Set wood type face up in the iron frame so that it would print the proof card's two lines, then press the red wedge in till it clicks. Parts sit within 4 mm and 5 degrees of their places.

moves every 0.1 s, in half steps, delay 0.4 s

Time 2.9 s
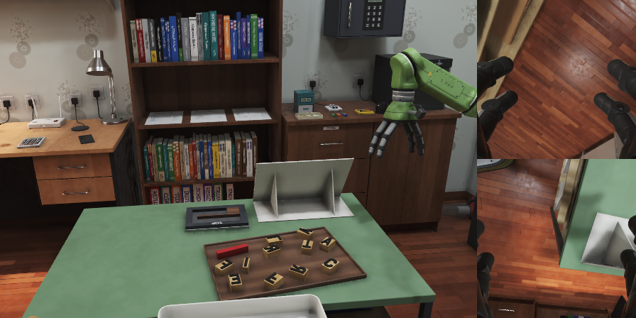C521 R615607539495599488406491467126t518426647i518574647m482574647r482426647e687574530 L624598401472593478574536557076t518550647i518458647m482458647r482542647e705579431

L525480390477496516500t500490500i500506500m500506500r500495500
L521482406481496515500t500488500i500505500m500505500r500495500
L517486429487496512500t500488500
L510490460491498506500t500496499i500509498m500509498r500490498
L504496484t500488496i500522493m500522493r500478493
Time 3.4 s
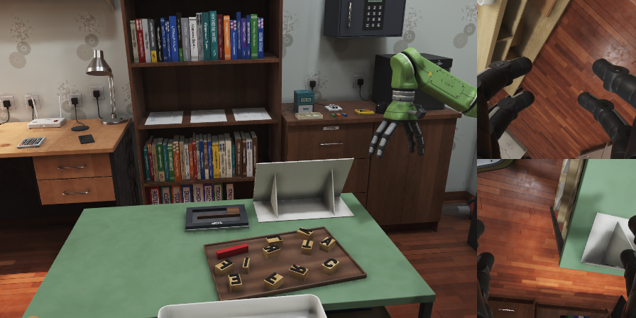C521 R615607539495599488406491467126t518426647i518574647m482574647r482426647e687574530 L630593370460582460565556551047t518536647i518473647m482473647r482528647e712584424

Lt500495499i500505499m500505499r500495499
L502500501t500499501i500493502m500493502r500507502
hold
hold
Li500497500m500497500r500503500
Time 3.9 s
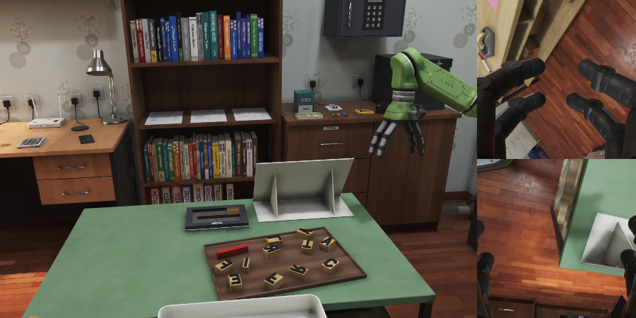C521 R615607539495599489406491467126t518426647i518574647m482574647r482426647e687574530 L631591363457579456562561549019t518522645i518486644m482486644r482514644e713585422

L504498501
hold
hold
hold
hold
B499496500
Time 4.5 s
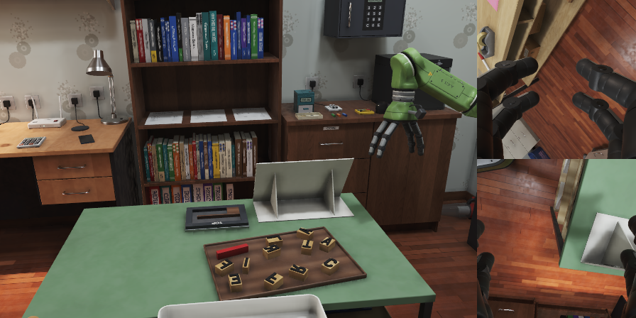C521 R615607539495599489406491467126t518426647i518574647m482574647r482426647e687574530 L632591363457579456562561549034t518525647i518475647m482475647r482525647e714585422

B498490500
B497482500
B496475500
R500502508 B495467500
B494461500
B493456500
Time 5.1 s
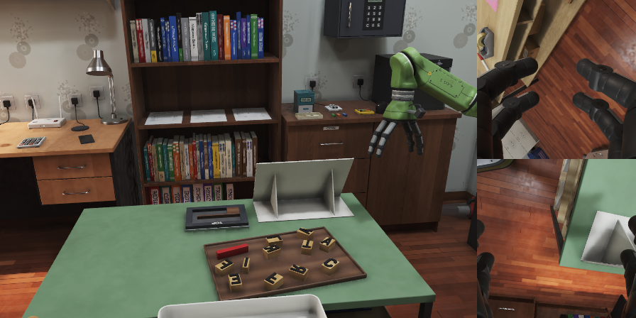C521 R614606541495599489406491467126t518426647i518574647m482574647r482426647e686574534 L631592365457579456562561549034t518525647i518475646m482475646r482525646e713585426

B492451500
B492446500
B491441500
B490438500
B490435500
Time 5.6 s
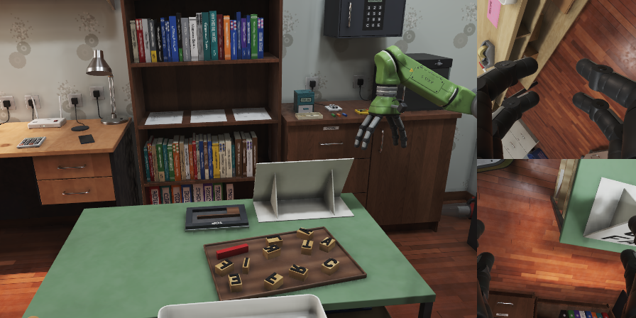C521 R607607565495599489406491467126t518426647i518574647m482574647r482426647e680574554 L624591389457579456562561549034t518525647i518475646m482475646r482525646e706585446

B490433500
B489432500
B489431500
B489432500
B489433500
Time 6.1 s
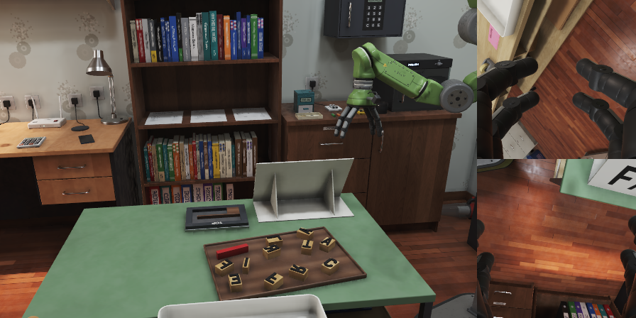C521 R597607594495599489406491467126t518426647i518574647m482574647r482426647e670574585 L614591418457579456562561549034t518525647i518475646m482475646r482525646e696585478

B490435500
B490438500
B491441500
B491445500
B492450500
